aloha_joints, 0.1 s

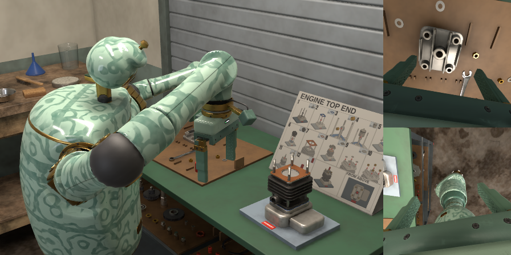R joints 144 49 -99 108 -103 132 -141, 399 -231 346, 0 0 -100, -44 -90 0, 110. L joints 138 114 -113 92 123 -128 67, 265 662 87, 1 -2 -100, 66 -75 2, 110. Torso joints 282. Base. Camera 470 -1203 833, -12 92 -38, 99 12 -3
[2.409, 1.985, -1.975, 1.597, 2.139, -2.242, 1.170, 1.00, 2.507, 0.861, -1.719, 1.882, -1.805, 2.311, -2.469, 1.00, 0.282, 0.000, 0.000, 0.000]

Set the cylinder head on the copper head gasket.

[2.429, 2.001, -2.005, 1.538, 2.067, -2.190, 1.111, 1.00, 2.507, 0.860, -1.720, 1.882, -1.805, 2.312, -2.469, 1.00, 0.282, 0.000, 0.000, 0.000]
